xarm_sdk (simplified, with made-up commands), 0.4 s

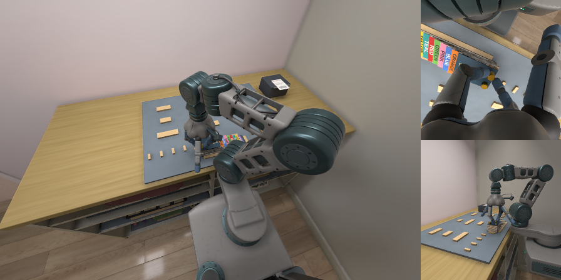R 357 78 1050, 0 0 -100, 34 94 0, 15, tips 0 -17 157, 121 0 141, 0 17 158, -120 0 142. Base. Head -17 53. Camera 11 142 1544, 58 -17 -80, -29 -96 0
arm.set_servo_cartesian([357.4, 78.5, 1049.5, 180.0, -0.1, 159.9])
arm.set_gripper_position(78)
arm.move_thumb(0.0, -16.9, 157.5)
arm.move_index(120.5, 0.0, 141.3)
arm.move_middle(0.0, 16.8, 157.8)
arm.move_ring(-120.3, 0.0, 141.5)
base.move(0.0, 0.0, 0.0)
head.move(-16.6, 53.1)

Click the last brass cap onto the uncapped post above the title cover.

arm.set_servo_cartesian([357.5, 79.0, 1043.1, 180.0, -0.1, 159.9])
arm.set_gripper_position(2)
arm.move_thumb(0.0, -14.6, 156.3)
arm.move_index(120.5, 0.0, 141.5)
arm.move_middle(0.0, 13.3, 156.1)
arm.move_ring(-120.3, 0.0, 141.6)
